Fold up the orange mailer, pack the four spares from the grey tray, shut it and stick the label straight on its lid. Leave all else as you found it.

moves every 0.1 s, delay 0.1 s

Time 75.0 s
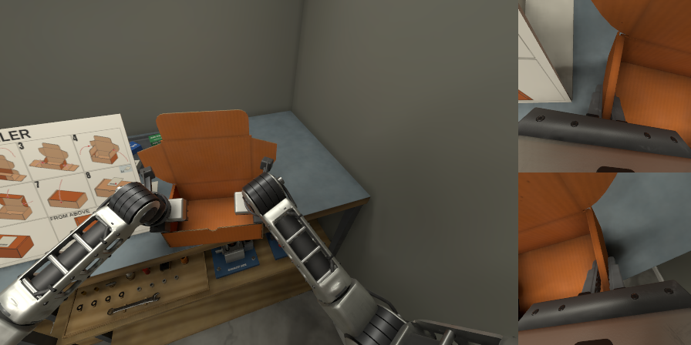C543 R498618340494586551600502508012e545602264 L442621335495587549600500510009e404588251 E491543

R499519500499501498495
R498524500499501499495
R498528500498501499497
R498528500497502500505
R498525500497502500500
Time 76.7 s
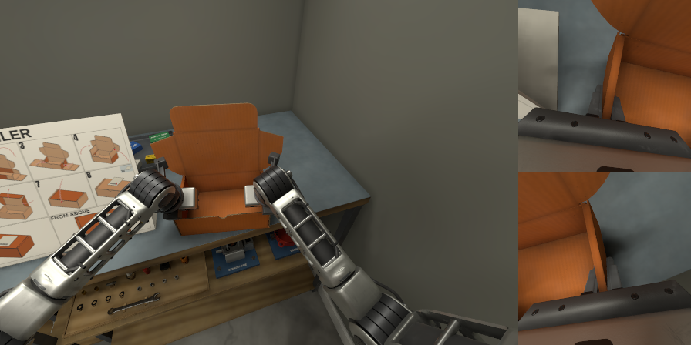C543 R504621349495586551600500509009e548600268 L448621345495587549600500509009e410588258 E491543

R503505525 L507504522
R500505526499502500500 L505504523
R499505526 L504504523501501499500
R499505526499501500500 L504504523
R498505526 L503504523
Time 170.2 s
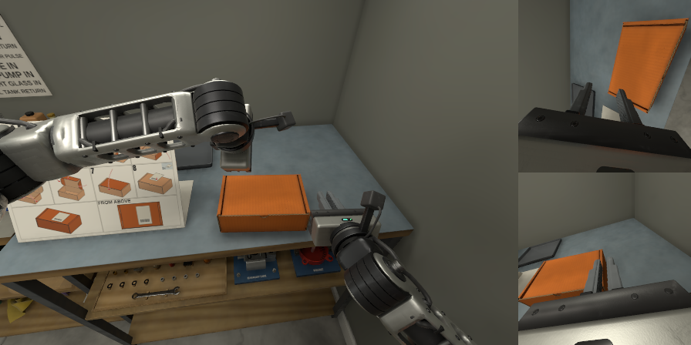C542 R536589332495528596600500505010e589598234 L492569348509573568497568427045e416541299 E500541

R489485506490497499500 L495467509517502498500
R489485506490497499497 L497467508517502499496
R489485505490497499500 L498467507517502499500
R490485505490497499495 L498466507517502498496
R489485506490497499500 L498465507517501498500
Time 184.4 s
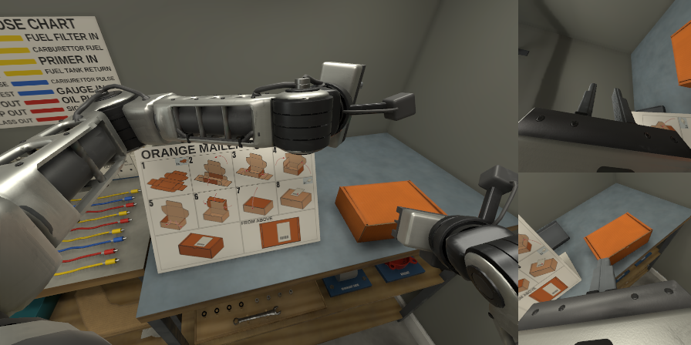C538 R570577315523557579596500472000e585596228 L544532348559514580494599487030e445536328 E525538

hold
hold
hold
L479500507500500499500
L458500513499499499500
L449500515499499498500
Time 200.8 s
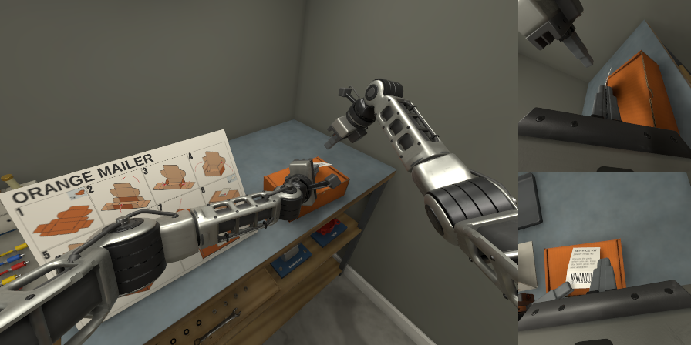C538 R552587394470586541581500558000e575560302 L541594375549521584519592466000e454568290 E494538

R479515503 L501513496490500495500
R481516502 L502512496489500494500
R483517502 L501510497490500495500
R483519501 L501504498494500497500
R486517500 L500501500
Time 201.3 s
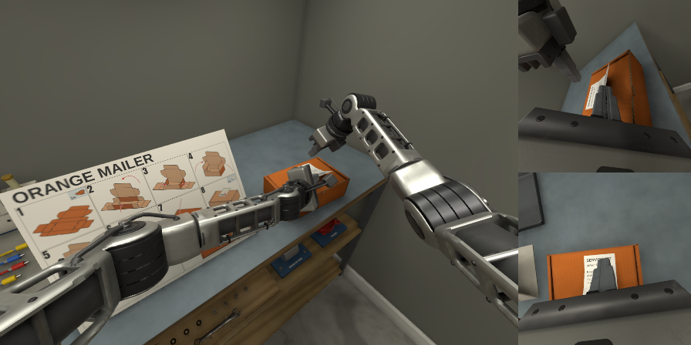C538 R541595395470586541581500559000e569562303 L542601373552532579527582449000e455568290 E494538

R493509500
hold
R500500500
hold
R499504500
R496515501
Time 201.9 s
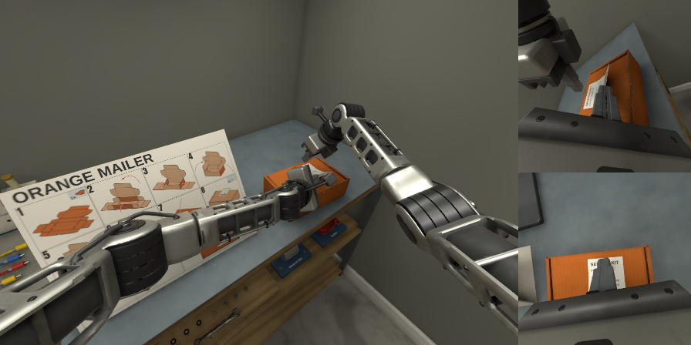C538 R537600395471586541581500558000e567564303 L542601373552533579528581448000e455568290 E494538

R495522502
R497518502
R500509501 L500500500500500500510
R500504500 L500500500500500500509
L501500500
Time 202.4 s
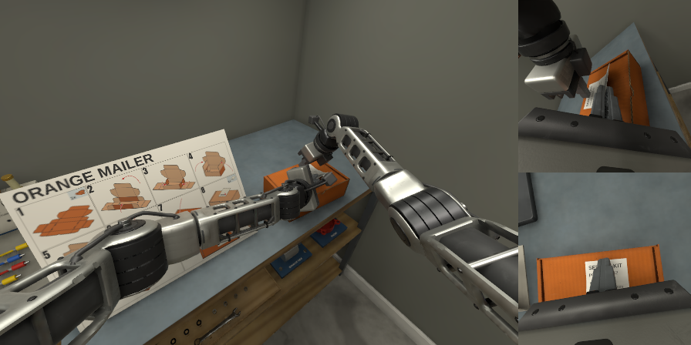C538 R536607396470586541581500559000e564565303 L542601373552533579528581448010e455568290 E494538

hold
hold
hold
L497498496500500500503
L487492482e472500503
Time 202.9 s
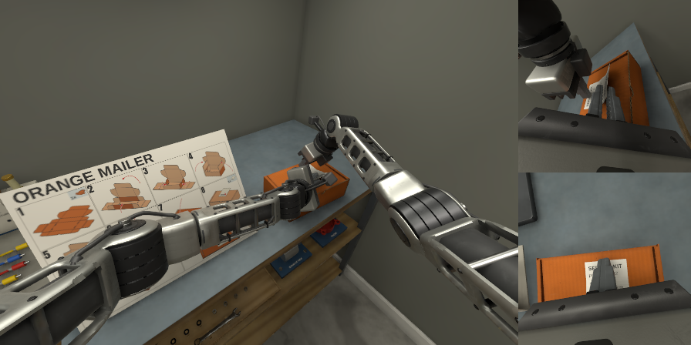C538 R536607396470586541581500559000e564565303 L542601373552533579528581448008e455568290 E494538

L481489473e462500503
L487492482
hold
hold
hold
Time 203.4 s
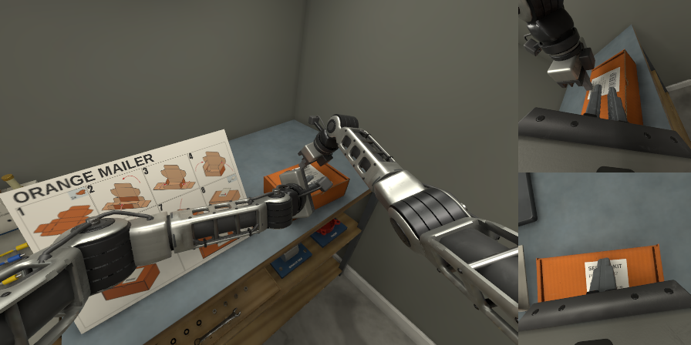C538 R536607396470586541581500559000e564565303 L537597364552533579528581448013e443568291 E494538

hold
hold
L501501501
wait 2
L495501501498501507500
L489502502496503514500
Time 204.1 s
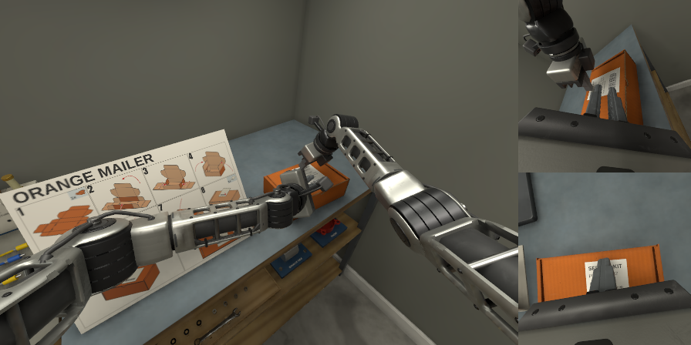C538 R536607396470586541581500559000e564565303 L537597365552533579528581448013e444568291 E494538

L486502502496503516500
L486503501495502516500
L486505501495502516500
L486507501495503516500
L487509501495503516500
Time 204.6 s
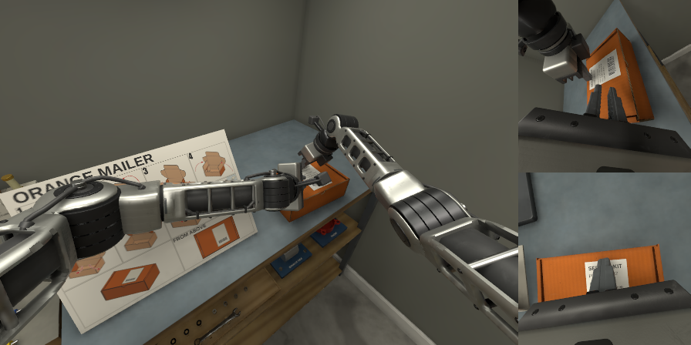C538 R536607396470586541581500559000e564565303 L530599365543552574502581441013e441554297 E494538

L488509501495502516500
L489510501495502516500
L489510501495502515500e512485503
L493512500497501510500
R501504498 L497512501
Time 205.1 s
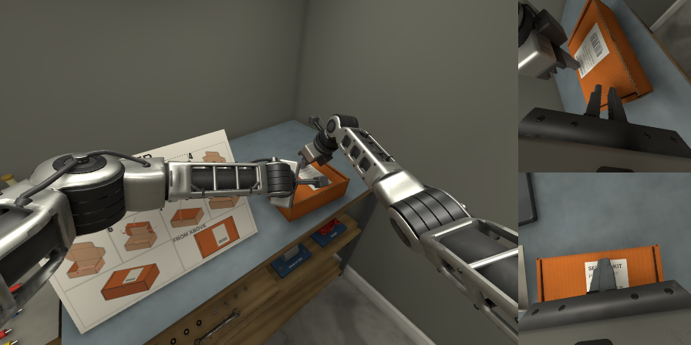C538 R536607396470586541581500559000e564565303 L523604365528570566476572435013e445545299 E494538

R505504491499501500500 L500508500
R511504482499503500500
R515504478499504500500 L500503501
R515504476499503500500
R514504476499503499500
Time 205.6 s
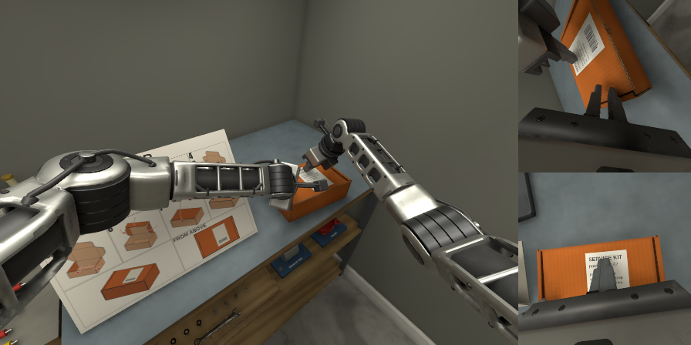C538 R539607390472586543583500556000e571572298 L523606365526571566474571434013e447545299 E494538

R514504477499503499500
R514504477499503500500
R513503479499503500520 L499503501
R507499489
R500495501499501500518
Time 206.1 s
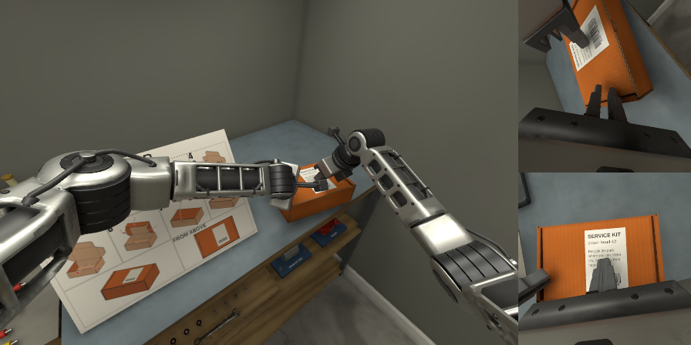C538 R546608378474586545586499551013e581580288 L523606365526571566474571434013e447545299 E494538

R492493513
R488496521499500500510
R486498525
R486499526
R483500530
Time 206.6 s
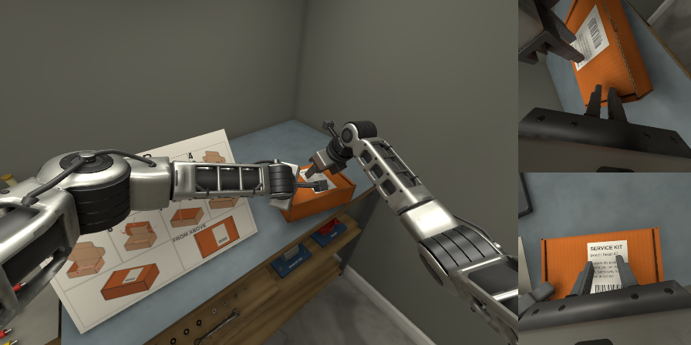C538 R542606386475586543586500550041e575575294 L523606365526571566474571434013e447545299 E494538

R482503532
R487506521
R497507506
R506506492
R513505482
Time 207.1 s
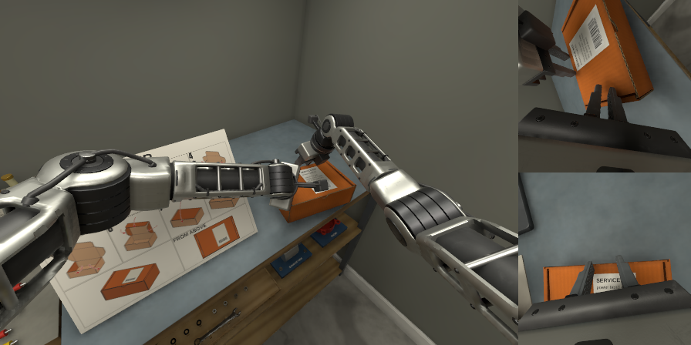C538 R535607397474586544586500550040e563565303 L523606365526571566474571434013e447545299 E494538

R515505476
R515505474
R515505474
R515505475
R515505475
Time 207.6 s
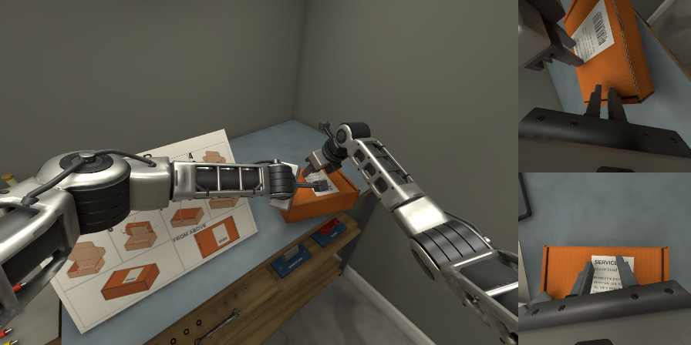C538 R542607386475586545586500550041e574576294 L523606365526571566474571434013e447545299 E494538

R514505476
R509504484
hold
hold
R501504499
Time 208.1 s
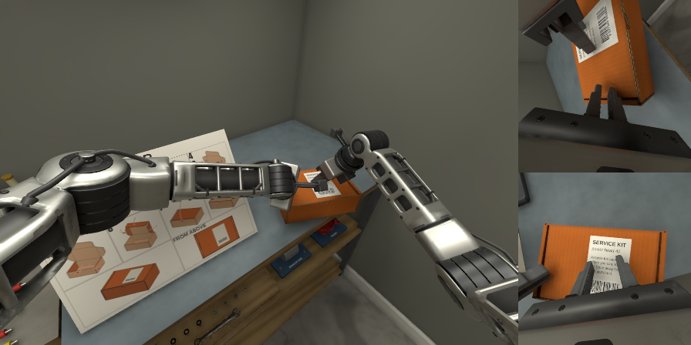C538 R547607377474586545586499550041e582581287 L523606365526571566474571434013e447545299 E494538

R501503498499501500490
R504498492499505500500
R506493484499509500484
R506494479500507500500
R506501476
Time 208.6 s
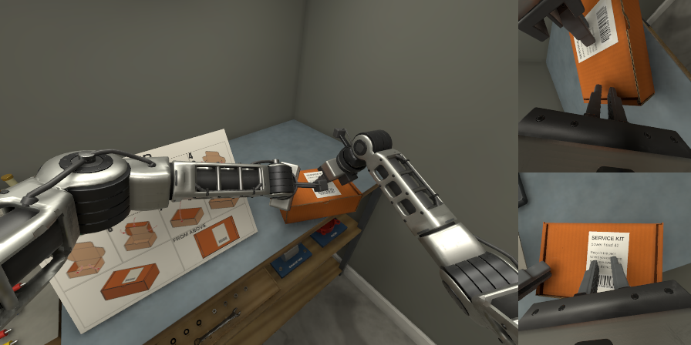C538 R548606374478586546590500544023e583582284 L523606365526571566474571434013e447545299 E494538

R504506484e511503487
R501508496499500500500
R498506507
R497503514
R496501517
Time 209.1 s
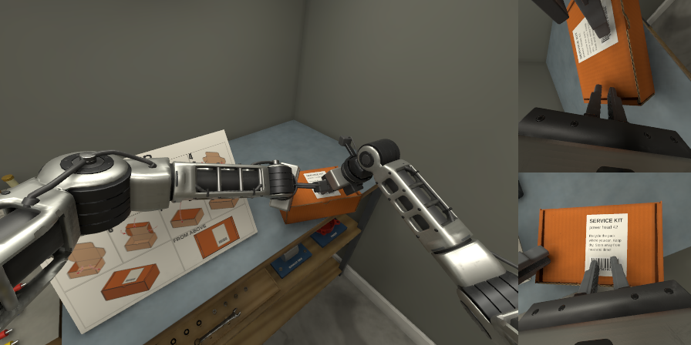C538 R550608368479586546591500542023e587584280 L522607365526571566474571434012e447546299 E494538

R496501517
R496501517
R496502516
R498502510
R499502504
